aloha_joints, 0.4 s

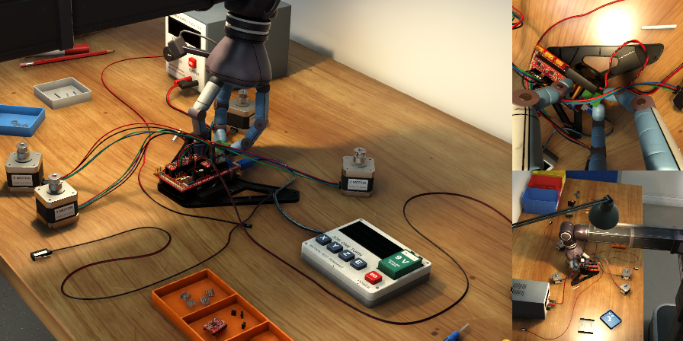R joints -92 175 175 -1 -103 -7, 32 732 39, 3 -23 -97, -14 96 -23, 35, tips 0 -43 147, 14 9 148, -14 10 148. Torso joints 548. Camera 882 102 589, -68 55 -49, 61 79 4
[-1.604, 0.175, 0.175, -0.025, -1.804, -0.114, 0.25, 0.000, -0.043, 0.147, 0.014, 0.009, 0.148, -0.014, 0.010, 0.148, 0.548]

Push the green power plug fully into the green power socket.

[-1.604, 0.175, 0.175, -0.026, -1.803, -0.114, 0.13, 0.000, -0.016, 0.143, -0.001, -0.006, 0.140, -0.003, -0.006, 0.143, 0.548]
